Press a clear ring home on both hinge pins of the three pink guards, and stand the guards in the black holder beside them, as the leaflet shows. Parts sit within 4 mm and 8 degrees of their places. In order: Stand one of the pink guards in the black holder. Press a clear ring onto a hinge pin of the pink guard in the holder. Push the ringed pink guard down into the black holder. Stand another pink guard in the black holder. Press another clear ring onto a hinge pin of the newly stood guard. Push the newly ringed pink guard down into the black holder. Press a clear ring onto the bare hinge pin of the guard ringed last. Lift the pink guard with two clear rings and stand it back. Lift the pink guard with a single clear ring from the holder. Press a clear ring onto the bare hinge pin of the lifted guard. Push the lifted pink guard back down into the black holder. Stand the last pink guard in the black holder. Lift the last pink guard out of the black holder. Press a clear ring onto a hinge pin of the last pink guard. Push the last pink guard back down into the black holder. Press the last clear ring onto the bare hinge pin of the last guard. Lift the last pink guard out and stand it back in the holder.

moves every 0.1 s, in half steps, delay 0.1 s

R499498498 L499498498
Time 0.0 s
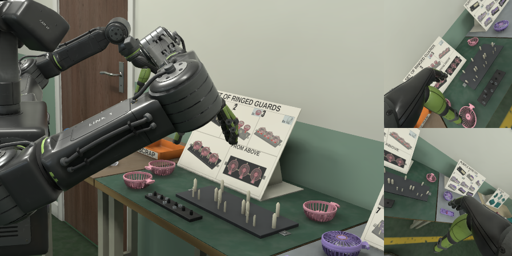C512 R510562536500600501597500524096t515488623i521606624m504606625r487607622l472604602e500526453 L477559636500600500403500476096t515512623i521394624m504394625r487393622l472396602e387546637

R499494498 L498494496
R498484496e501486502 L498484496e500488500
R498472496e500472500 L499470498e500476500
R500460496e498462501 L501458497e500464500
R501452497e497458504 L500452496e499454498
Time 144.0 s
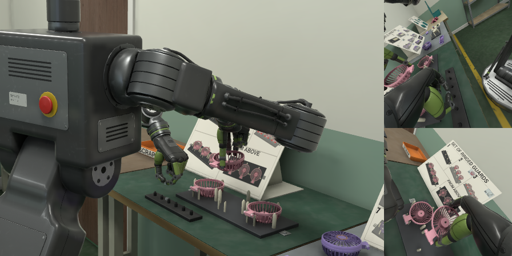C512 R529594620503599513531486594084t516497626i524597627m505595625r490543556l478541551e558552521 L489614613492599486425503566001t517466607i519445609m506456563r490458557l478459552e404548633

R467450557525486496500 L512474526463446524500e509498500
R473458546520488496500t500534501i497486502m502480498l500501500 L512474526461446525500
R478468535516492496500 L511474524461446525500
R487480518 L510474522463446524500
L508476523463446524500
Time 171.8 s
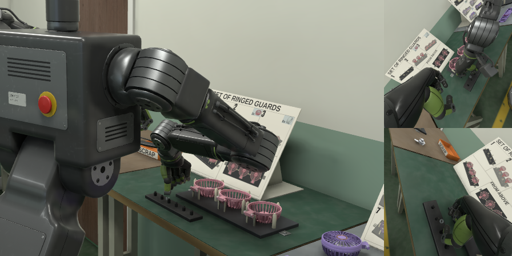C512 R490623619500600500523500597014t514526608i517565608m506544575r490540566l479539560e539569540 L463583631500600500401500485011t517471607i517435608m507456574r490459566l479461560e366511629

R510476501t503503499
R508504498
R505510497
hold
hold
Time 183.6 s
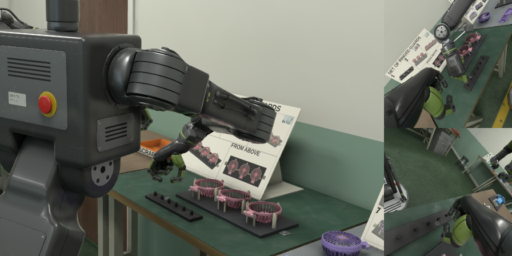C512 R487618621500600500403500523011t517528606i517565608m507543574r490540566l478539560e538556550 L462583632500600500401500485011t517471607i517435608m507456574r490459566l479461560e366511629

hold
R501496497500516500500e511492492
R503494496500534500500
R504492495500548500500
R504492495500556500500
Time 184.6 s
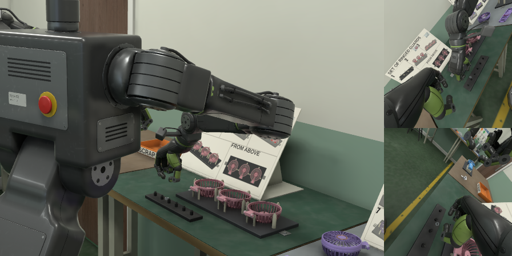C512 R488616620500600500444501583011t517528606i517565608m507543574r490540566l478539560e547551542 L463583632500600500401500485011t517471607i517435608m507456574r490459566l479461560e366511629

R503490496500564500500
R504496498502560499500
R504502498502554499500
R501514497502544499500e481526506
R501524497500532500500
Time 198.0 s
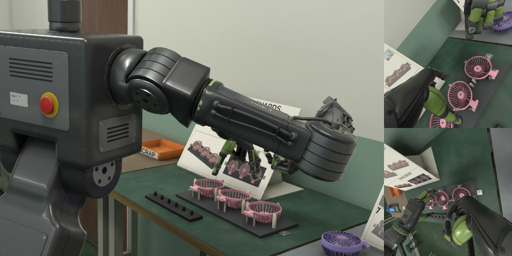C512 R550583582412516546531591529000t517535606i519555608m507545563r490543556l479541551e559552478 L536604609491600497403490478096t516512623i523398625m507394626r490459566l479461560e445529619

hold
hold
R496498500t502505499i501494496l500501500 L496498500
R492500502 L495498503
hold
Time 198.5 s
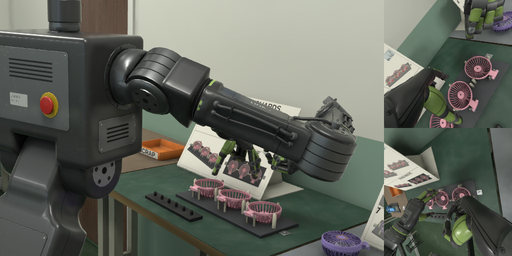C512 R550583582412516546531591529000t518535607i519555608m507545563r490543556l478542551e559552478 L536604609491600497403491478096t516512623i523398625m507394626r490459566l479461560e445529619

hold
Rt500506496i500496498
hold
hold
Rt500507496i500498500
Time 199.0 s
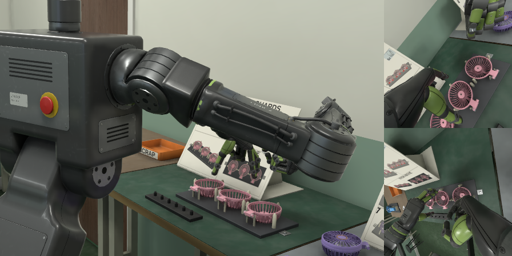C512 R549583582412516546531591529000t518534608i519553606m507545563r490543556l478542551e559552478 L536604609491600497403491478096t516512623i523398625m507394626r490459566l479461560e444529619

hold
hold
hold
hold
hold
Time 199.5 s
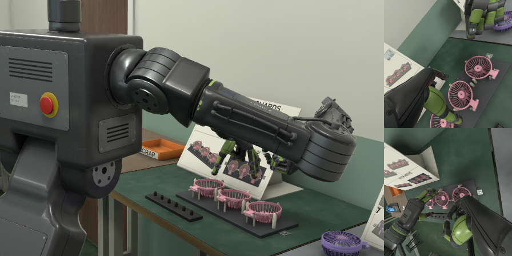C512 R549583582412516546531591529000t518535607i519555607m507545563r490543556l478542551e559552478 L536604609491600497403491478096t516512623i523398625m507394626r490459566l479461560e444529619

hold
hold
hold
hold
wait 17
Rt500507495
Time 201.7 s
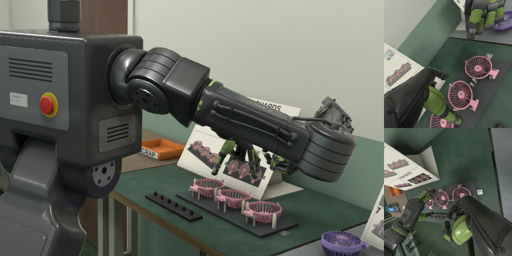C512 R549583582412516546531591529000t518535607i519555608m507545563r490543556l478542551e559552478 L536604609491600497403491478096t516512623i523397625m507394626r490459566l479461560e444529619

hold
hold
L500520496499498498500e504530495
L502544492e504552491
Rt501505498i501494497 L500556491501500497500e501562490
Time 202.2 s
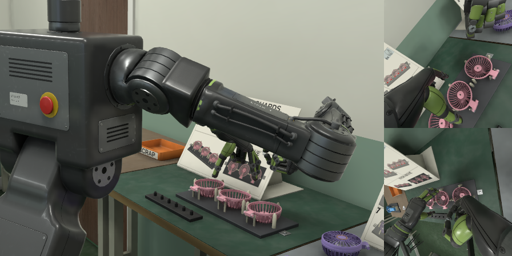C512 R549583582412516546531590529000t517536606i518556608m507545563r490543556l478542551e559552478 L536607609491600497403491477096t516512623i523397625m507394626r490459566l479461560e444531619

L499550494500500496500e501558490
L495542496e495554491
L496532497e499544489
L495518498e502528492
L497504499502500499500e502512495
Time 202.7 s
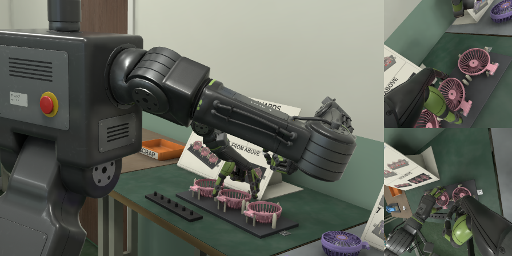C512 R549583582412516546531591529000t517536606i519556608m507545563r490543556l478542551e559552478 L537619608493600496403492477096t516512623i523397625m507394626r490459566l479461560e444545617

hold
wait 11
Lt500498501i500501501m500501500
Lt499490502i500505501m500505500
hold
Lt500493501i500505500
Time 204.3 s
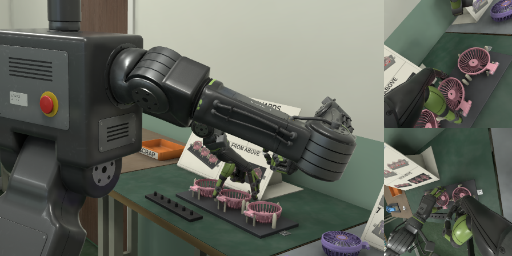C512 R549583582412516546531591529000t517536606i519556608m507545563r490543556l478542551e559552478 L537619608493600497403493476096t515510624i523398625m507395626r490459566l479461560e443547617

Li500503500m500504500
Lt500502500i500499500m500504500
Lm500504500
Lt500501500m500504500
Li500499500m500504500
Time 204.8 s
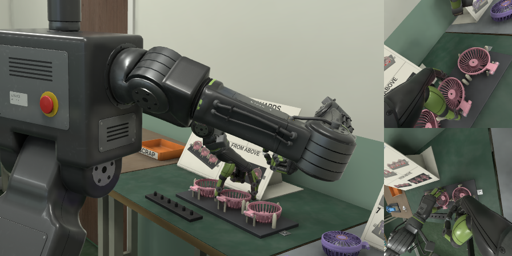C512 R549583582412516546531591529000t517536606i519556608m507545563r490543556l478542551e559552478 L537619608493600497403493476090t515506625i523400626m507402626r490459566l479461560e443547617

Lm500499500
Lt500486502i500506501m500506500r500500498l500500499
Lt501471502i500514502m500513499r500500497l500500497
Lt502461500i499519502m499519498l501500497
Li499516502m499519499r500500497
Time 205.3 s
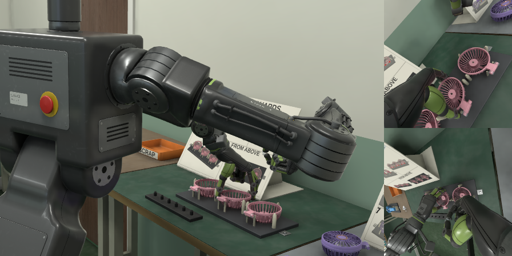C512 R549583582412516546531591529000t517536606i519556608m507545563r490543556l478542551e559552478 L537619608493600497403493476084t515502625i524404626m507403625r490460564l478461558e443547617

Lt502463498i499516501m499520498r500500497l501499498
Ll501499498
Lr500500497l500500498
Ll500500498
L496480497e501500502
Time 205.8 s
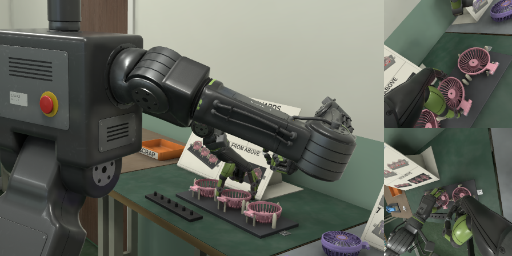C512 R549583582412516546531591529000t517536606i519556608m507545563r490543556l478542551e559552478 L537619608493600497403493477083t515502625i523404626m506404625r490460561l479460555e443547617

L497452499t501464499r500499497l500499498e493494508
R486496512 L493428504502498499500
R470498532 L487416509501498497500
R452502551 L473420526502494492500m500519499r500499498l500499499
R442502565 L454434545506488485500
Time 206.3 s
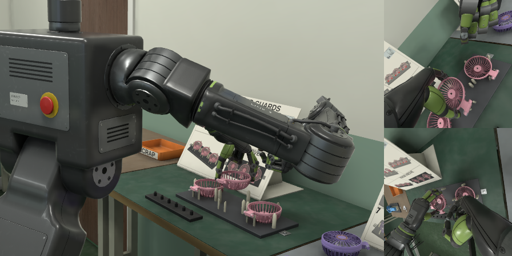C512 R545583586412516546531591529000t517536606i519556608m507545563r490543556l478542551e559554481 L535604609495600498403495475083t515502625i523404626m506404625r490459557l478459552e440542620

R437502573 L439448560508482482500
R433504575 L432456568507480480500t500463499r499498499
R433504575 L431458569509480479500e408490536
R434502576i501494496 L431460569509480479500e409492529
R434502576 L433462566509482479500e416498521
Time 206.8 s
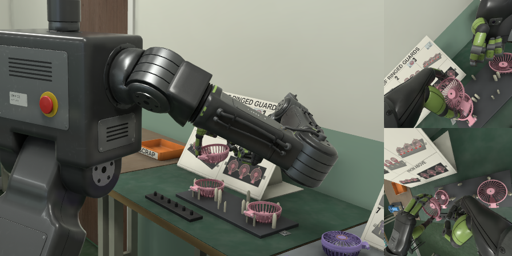C512 R530585604412516545531591529000t517536606i519556608m507545563r490543556l478542551e558562498 L521592625511599505409513461083t514502625i523404626m506404625r490457556l478458551e419537632

R433504575 L437466564508482482500
R434504567 L445468555508484485500
R434506558499502498500 L457476542507488487500
R440506544 L473484526504492491500
R450506529
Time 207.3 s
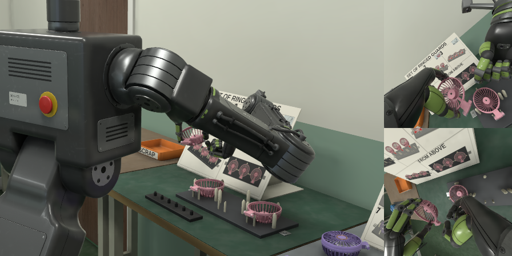C512 R511587625412516545532591528000t518535606i519555608m507545563r490543556l478542551e552566518 L506583643527595516420531449083t514502625i523404626m506404625r490457556l478458551e398538636

R469504514
R488500504 L501498497
R497498499498500501500 Lt502464499
hold
R499498498500500500500
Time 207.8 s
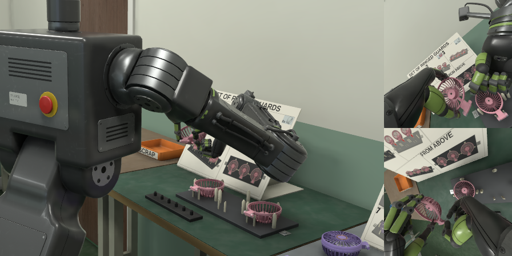C512 R505588628412517545531591527000t518535606i519555608m507545563r490543556l478542551e549568523 L506582643527595517421532448083t514502625i523404626m506404625r490457556l478458551e396538636

hold
hold
R501496497 L500498496
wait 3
R495498498504498498500
R491500500507498496500e501498502
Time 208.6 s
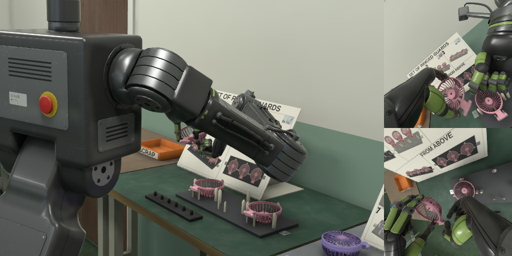C512 R506587628412517545531591527000t518535606i519555608m507545563r490543556l478542551e550568523 L506582643527595517421532448083t514502625i523404626m506404625r490457556l478458551e397538636

R491502500507498496500
R494500501505498497500
hold
hold
hold
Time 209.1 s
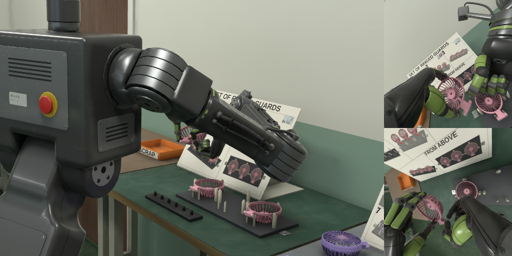C512 R504588629412517545533589532000t518535606i519555608m507545563r490543556l478542551e550568523 L506582643527595517421532448083t514502625i523404626m506404625r490457556l478458551e397538636

hold
R497498499499500498500
R496498500 Lt503464499i498516502
R494498501
R492498502
R492498502
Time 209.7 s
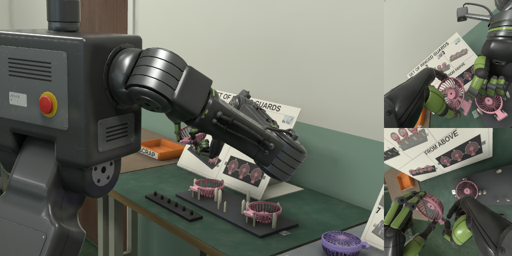C512 R503588629412518544534589532000t518535606i519555608m507545563r490543556l478542551e549568524 L506582643527595517421532448083t515502625i522404626m506404625r490457556l478458551e397538636

R494500501
hold
R496498497
hold
hold
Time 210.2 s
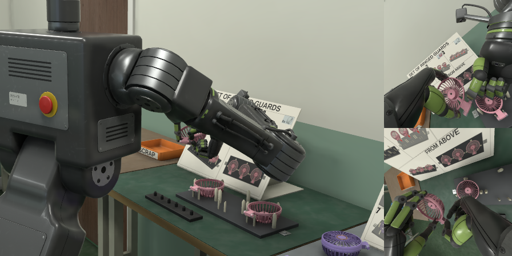C512 R502588630412518544534589532000t518535607i519555608m507545563r490543556l478542551e549568524 L506583643527595517421532448083t515502625i522404626m506405625r490457556l478458551e397538636

hold
hold
hold
R496498497
hold
hold
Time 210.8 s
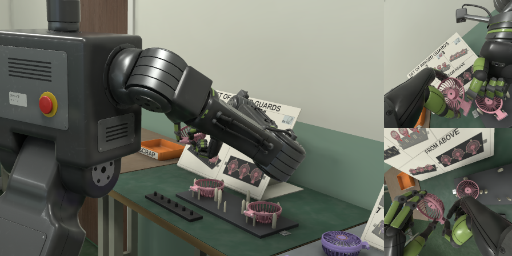C512 R502588630412518544534589532000t518535607i519555607m507545563r490543556l478542551e549568524 L506583643527595517421532448083t514502625i522404626m506405625r490457556l478458551e396538636

hold
R492500502503506505500t500508495i501493496 Lt501465499m501519499
R486502503507512508500t500509495
R481502503507514510500
R481502503509514509500t500510495 Lt506465499i499516501
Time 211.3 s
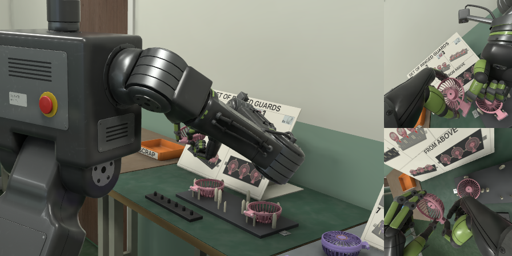C512 R501589630414514549532589532000t518535607i519555606m507545563r490543556l478542551e548570523 L506583643527595517421532448083t511502625i523404627m506404626r490457556l478458551e396538636

R481502506510512506500
R481502506512508501500 Lt511464500i498515501
R482500505515502494500t500511493i500497502
R483500507518498490500t501508495 Lt514463500i498514501m499519499
R483500507514498492500t501505497i499502505m500499502r500500501l501499501
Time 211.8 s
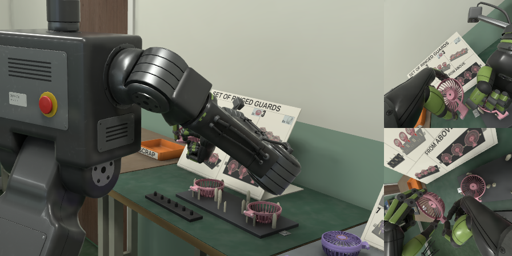C512 R498589632418507557533587537000t517535608i520550602m507545563r490543556l478542551e546574520 L505583644527595517420532449082t507502624i523406627m507405626r490457556l478458551e396538636

R482500505505500497500m500499503r500499503l501499502 Lt517463500
R483498502490500507500m500499504l501498503 Lt519463500i497513501
R483498502476500515500 Lt521463500
R486496503470502521500
R486496503474500519500m500500502r500500501l500500501
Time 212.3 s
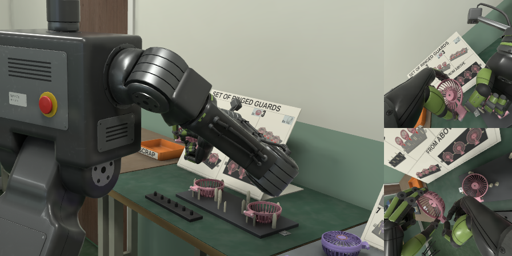C512 R497590633418506557532588536000t517534608i520550602m507544567r490542559l479540554e545574521 L505583644527595517420532449082t509503624i522407627m506405626r490457556l478458551e396538636

R486496503493498504500 Lt519462499m499519498
R488498502513498491500
R487498500513498491500 Lt521462499
R487498500505498497500
hold
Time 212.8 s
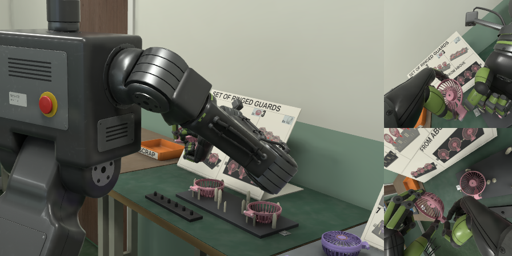C512 R496590633418506557529590531000t517534608i520550602m507544568r490542560l478540555e545574522 L505583644526595517420532449082t510503624i522407627m505405626r490457556l478458551e396538636

hold
R486498503513498491500 Lt521462499i498512501m499518499
R486498503522496486500e498504496
R486498503507498496500
R485498501487500509500
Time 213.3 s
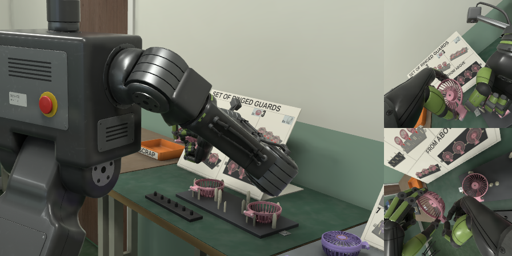C512 R497590633418506557533587537000t517534608i520549602m507544568r490542560l478540555e545575521 L504583645526595518420532449082t510503624i521407627m505406626r490457556l478458551e395538636

R485498501476500518500 Lt522462498
R486498503474500519500i499503505r500500501
R486498503491498505500
R486498503511498492500
R485498501515498490500
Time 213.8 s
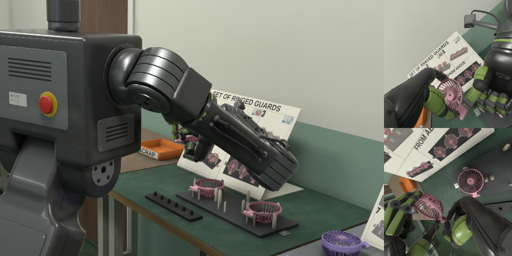C512 R497590633418506557525594525000t517534608i520549602m507544568r490542561l478540555e545573523 L504583645526595518420532450082t512503625i521407627m504406626r490457556l478458551e395538636

hold
hold
hold
R484500504513496491500
R484498504522496486500
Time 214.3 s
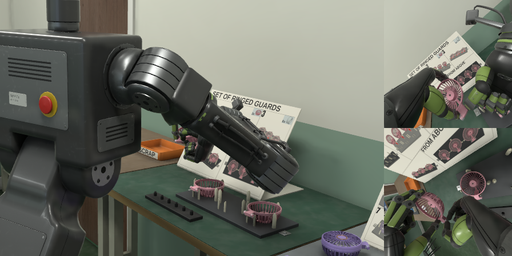C512 R497590633418506557529590532000t517534608i520549602m507544568r490542561l478540555e545574522 L504583645526595518420532450082t512503625i521407627m504406626r490457556l478458551e395538636

R483498502507498496500
R485498501485500510500
R484498504474500519500
R484498504474500519500
R486498503493500504500
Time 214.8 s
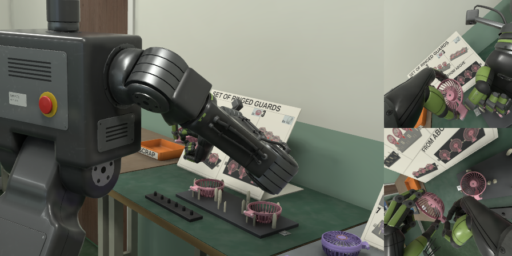C512 R497590633418506557528591531000t517534607i520549602m507544568r490542561l478540555e545574523 L504583645526595518420532450082t512503624i521407627m504406626r490457556l478458551e395538636

R486498503513498491500
R485498501513496491500
hold
R484498504502498499500
hold
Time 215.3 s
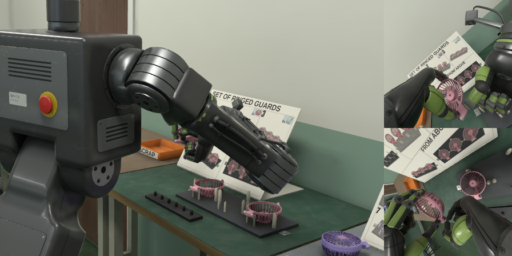C512 R497590633418506557529590532000t517534607i520549602m507544568r490542561l478540555e545574522 L504583645526595518420532450082t512503624i521407627m504406626r490457556l478458551e395538636

R484498504502498499500
R483498502513498491500
R483500502522498486500
R483500502507498496500e497500506
R483498502485500510500
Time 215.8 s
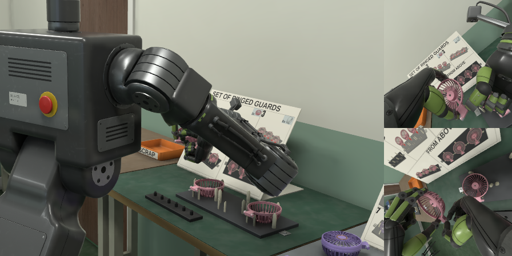C512 R497590633418506557533586538000t517534607i520549601m507544568r490542561l478540555e545575521 L504583645526595518420532450082t512503624i521407627m504406626r490457556l478458551e395538636

R484498504474500519500
R484498504474500519500t502506496i499504506
R484498504493498504500
R486498503511498492500
R485498501513498491500
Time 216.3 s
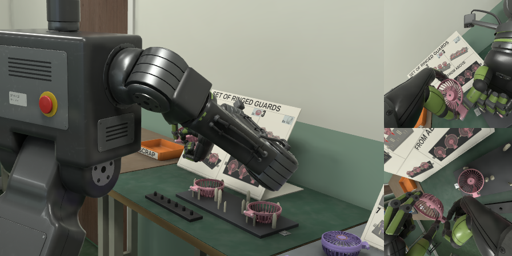C512 R496590633418506557525593526000t517534607i520549601m507544568r490542561l478540555e545573524 L504583645526595518420532450082t512503624i521407627m504406626r490457556l478458551e395538636

hold
hold
hold
R488498502
R492498498
R495498496
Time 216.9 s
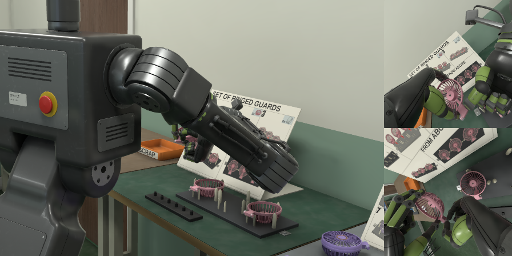C512 R497590633418506557530590532000t518534607i520550601m507544568r490542561l478540555e545574522 L504583645526595518420532450082t513503624i521407627m504406626r490457556l478458551e395538636

R495498496
R495498496
R495498498 Lt515461498m500516498
R495498498
Lt512462498i500512501
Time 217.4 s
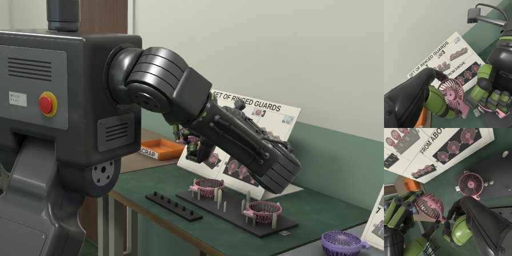C512 R498589631418506557529590532000t518534607i520550602m507544568r490542561l478540555e546573521 L505583644527595518420532449082t518503625i520406627m504406626r490457556l478458551e396538636

R493500499 Lt510462499
R493500499
Lt509462499
hold
Lt508463498i500513501m501517498
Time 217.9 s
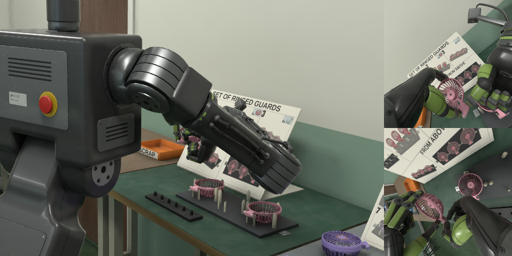C512 R499589631418506557529590532000t518534607i520550602m507544568r490542561l478540555e546573520 L505583644527595517420532449082t518503625i521406626m504406626r490457556l478458551e396538636

Lt507463499
R491498500500498500500
R491498500499494498500
R490498503497488495500t500506497i499502504 Lt507463499i500513501
R490498503498486492500
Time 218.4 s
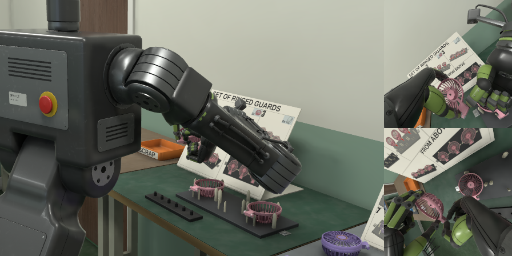C512 R499589631417507556529590532000t518534607i520550602m507544568r490542561l478540555e546573521 L505583644527595517420532449082t516502625i521406626m505405626r490457556l478458551e396538636

R490498503499486494500
R488498504501488493500
R488500504505490493500
R489500501513494491500
R489500501517496489500
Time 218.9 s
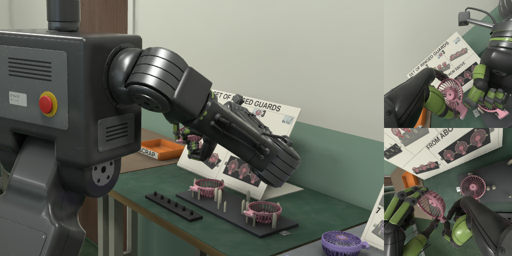C512 R498590632413512547531588536000t518534608i520550602m507544568r490542561l478540555e547571524 L505583644527595517420532449082t513502625i522406626m505405626r490457556l478458551e396538636

R489498501511496492500
R489500501505498497500
R489500501489502506500
R489498501475502513500
R489498501468502517500
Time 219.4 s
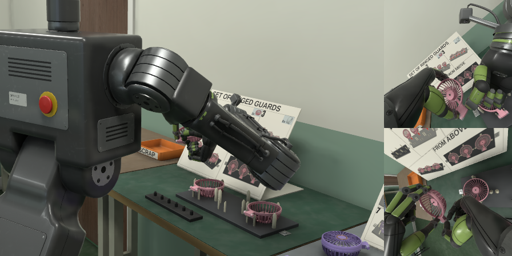C512 R498590632413512547534585541000t518534608i520550602m507544568r490542561l478540555e546572523 L505583644527595517420532449082t512502625i522406627m505405626r490457556l478458551e396538636

R488498499472504515500 Lt513463499m500519499
R489498501493500504500
R489498501512496493500e500500500
R491500500514496492500
R490498499
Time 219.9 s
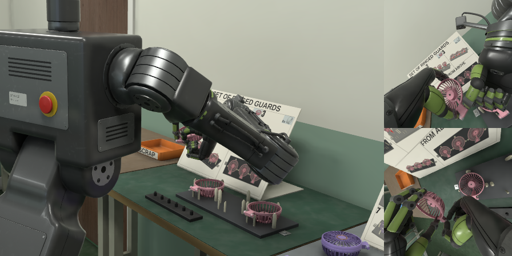C512 R497590632412512547528591529000t517534608i520550602m507544568r490542561l478540555e546570526 L505583644527595517420532449082t512502625i522406627m505405626r490457556l478458551e396538636

Lt514462499
hold
R489500501503498496500
R488500504513498491500
R486500503521496489500
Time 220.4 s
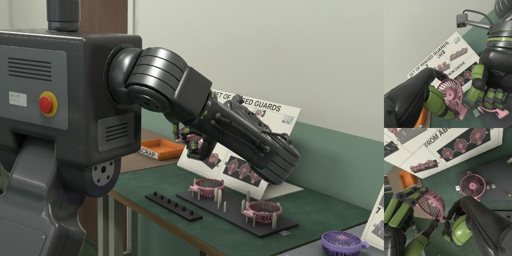C512 R497590632412512547530590533000t517534608i520550602m507544568r490542561l478540555e547570525 L505583644527595517420532449082t512502625i522406627m505405626r490457556l478458551e396538636

R484500504507498496500 Lt515462499i498512501
R484500504484500509500
R486498503472502515500
R485498501472502515500 Lt517462499
R488498502493500504500
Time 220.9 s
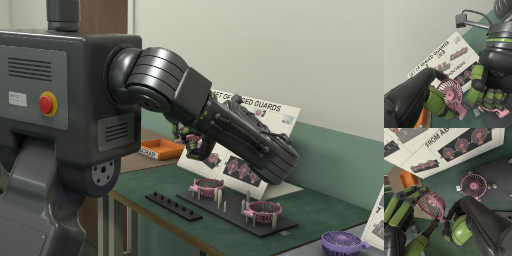C512 R497590633413513547529591530000t517534607i520550602m507544568r490542561l478540555e546570527 L505583644527595518420532449082t511503625i521407626m505405626r490457556l478458551e396538636

R488498502514498492500
R487498500514496492500
Lt518462498
hold
hold
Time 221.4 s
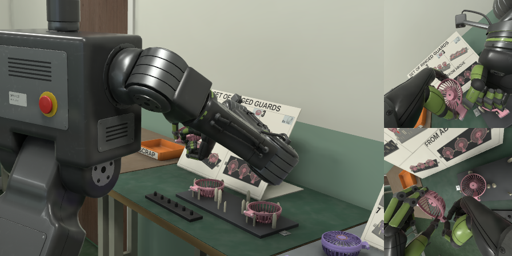C512 R497590632413513547530590532000t517534607i520550602m507544568r490542561l478540555e546570526 L505583644526595518420532449082t511503625i521407626m505405626r490457556l478458551e396538636

R486500503514496492500
R486500503523496488500 Lt519462498m500518498
R486498503507498496500
R483498502486500508500
R484498504474502514500
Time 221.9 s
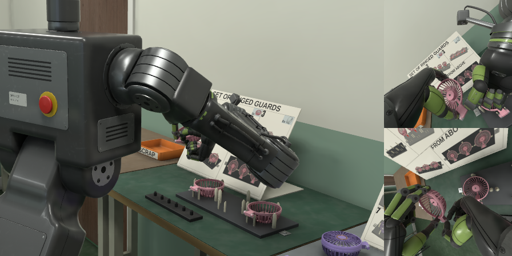C512 R497590633413513547533587537000t517534607i520550601m507544568r490542561l478540555e546572525 L504583644526595518420532449082t511503624i521407627m505406626r490457556l478458551e395538636

R484498504472502515500
R486498503491500505500
R486498503512496493500
R485498501514496492500 Lt520461499
R487498500507498496500
